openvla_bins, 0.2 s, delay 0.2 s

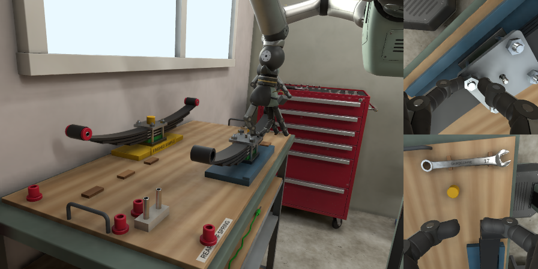R 274 -166 1265, -4 96 26, 91 14 -39, 23, tips 0 -21 128, 23 98 133, 0 20 131, -23 102 129. L 182 -10 951, -14 97 22, -92 -5 -38, 13, tips 0 17 145, 23 -93 137, 0 -14 146, -23 -88 140. Base. Camera 343, 5 -96 -26

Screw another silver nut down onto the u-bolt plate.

128 128 128 128 128 128 47 128 128 128 128 128 128 128 128 128 128 128 128 128 128 128 116 207 145 0 128 128 128 128 128 128 128 128 128 128 128 128 128 128 128
